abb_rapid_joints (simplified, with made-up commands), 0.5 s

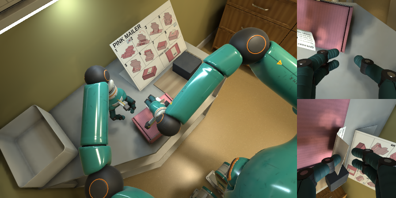R joints 143 25 -106 98 78 -85 94, 547 22 152, 63 -30 -72, 78 24 58, 19, tips 0 -19 145, 12 17 147, -12 17 147. L joints 116 47 -69 61 102 -106 -44, 593 146 174, -19 -5 -98, -6 100 -4, 26, tips 0 22 145, 12 -21 147, -12 -21 147. Torso joints 386. Base. Camera 291 210 792, 40 -25 -88, -68 -73 -10
T_ROB_R: MoveAbsJ [143.3,25.4,-105.6,97.6,78.0,-85.0,93.7], v10, fine, tool0;
T_ROB_R: g_MoveTo 18.8;
T_ROB_R: Set_thumb [0.0,-18.7,145.5];
T_ROB_R: Set_index [11.5,17.2,146.6];
T_ROB_R: Set_middle [-11.5,17.1,146.8];
T_ROB_L: MoveAbsJ [116.2,47.4,-68.7,61.3,102.3,-106.0,-44.3], v10, fine, tool0;
T_ROB_L: g_MoveTo 26.4;
T_ROB_L: Set_thumb [0.0,22.4,145.4];
T_ROB_L: Set_index [11.5,-21.4,146.8];
T_ROB_L: Set_middle [-11.5,-21.0,146.7];
Set_torso [385.9];
Set_base [0.0,0.0,0.0];

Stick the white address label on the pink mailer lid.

T_ROB_R: MoveAbsJ [143.6,25.5,-105.4,98.4,78.2,-85.4,94.1], v10, fine, tool0;
T_ROB_R: g_MoveTo 18.0;
T_ROB_R: Set_thumb [0.0,-18.2,145.7];
T_ROB_R: Set_index [11.5,17.0,146.8];
T_ROB_R: Set_middle [-11.5,16.9,146.9];
T_ROB_L: g_MoveTo 26.6;
T_ROB_L: Set_thumb [0.0,22.7,145.4];
T_ROB_L: Set_index [11.5,-21.4,146.5];
T_ROB_L: Set_middle [-11.5,-21.0,146.4];
Set_base [-0.1,-0.1,0.0];
